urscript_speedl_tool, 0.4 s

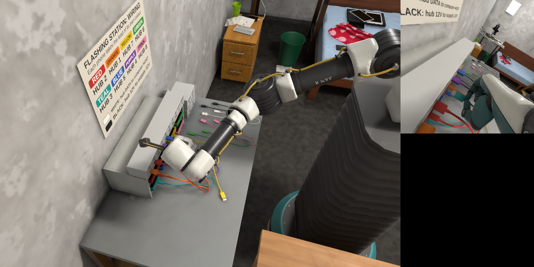R -84 825 592, -17 98 8, 26 -3 97, 0, tips 17 38 107, 19 53 109, 7 44 64, -10 42 57, -21 41 52. Base. Camera 1768, 0 76 65, 100 0 0

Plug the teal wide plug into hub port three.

speedl(in_tool([0.020, 0.002, 0.007, 0.10, 0.11, -0.05]), a=5)
rq_move(254)
set_thumb([0.001, 0.012, -0.008])
set_index([0.003, -0.012, -0.009])
set_middle([0.000, 0.000, -0.003])
set_ring([0.000, 0.000, -0.003])
set_little([-0.001, 0.002, -0.002])
set_base([0.000, 0.000, 0.000])
